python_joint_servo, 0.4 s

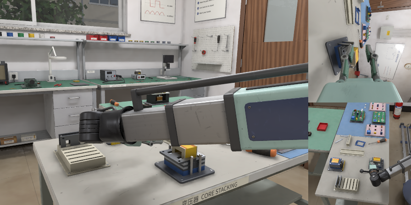R joints -31 78 89 89 -70 -104 19, 632 111 109, 21 -94 -27, 2 -27 96, 34. Torso joints 611. Base. Camera 25 510 343, 83 -52 -19, -53 -85 2
arm.servo_j([-0.547, 1.364, 0.089, 0.089, -1.228, -1.818, 0.337])
arm.gripper.move(0.034)
torso.move(0.611)
base.move(0.000, 0.000, 0.000)

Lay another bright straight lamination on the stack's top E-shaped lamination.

arm.servo_j([-0.299, 1.542, 0.102, 0.102, -0.954, -1.649, 0.167])
